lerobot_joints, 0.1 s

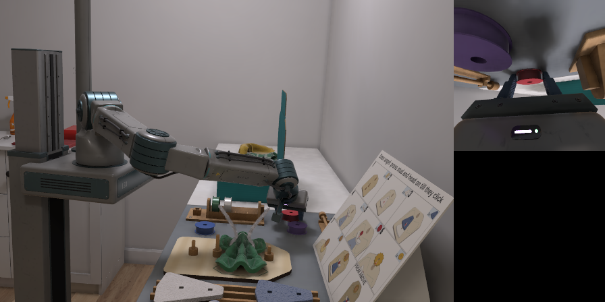R joints 49 98 80 84 -56 53 -64, 649 71 17, 8 71 -70, -99 12 0, 55. Torso joints 552. Base. Camera 724 -1275 454, -20 96 -18, 98 21 4
{"j1.pos": 49.3, "j2.pos": 98.0, "j3.pos": 80.0, "j4.pos": 84.4, "j5.pos": -56.2, "j6.pos": 52.7, "j7.pos": -64.3, "grip.pos": 50, "t1.pos": 551.7, "forward.pos": 0.0, "left.pos": 0.0, "turn_left.pos": 0.0}

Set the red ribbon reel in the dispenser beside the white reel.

{"j1.pos": 49.4, "j2.pos": 97.7, "j3.pos": 80.1, "j4.pos": 84.6, "j5.pos": -56.1, "j6.pos": 52.8, "j7.pos": -64.2, "grip.pos": 45, "t1.pos": 551.7, "forward.pos": -0.2, "left.pos": 0.0, "turn_left.pos": 0.0}
